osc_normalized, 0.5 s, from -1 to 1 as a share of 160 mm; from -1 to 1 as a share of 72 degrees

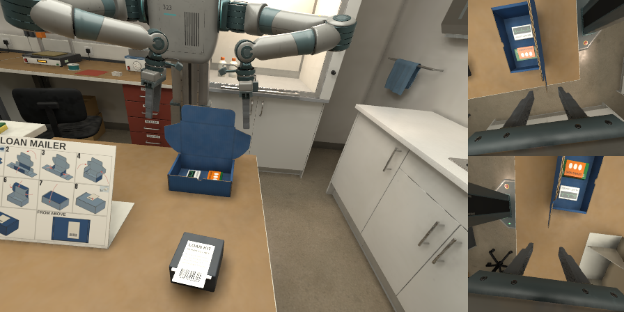R 369 -80 1042, 0 -14 -99, 100 -7 1, 67. L 395 297 1042, 2 14 -99, -100 7 -1, 64. Base. Camera 1227 205 1388, -85 6 -52, 1 100 9

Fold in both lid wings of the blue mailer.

[0.036, 0.373, -0.191, -0.002, 0.001, 0.000, 0.30, 0.010, 0.049, -0.321, 0.002, 0.003, 0.000, 0.38, 0.000, 0.000, 0.000]
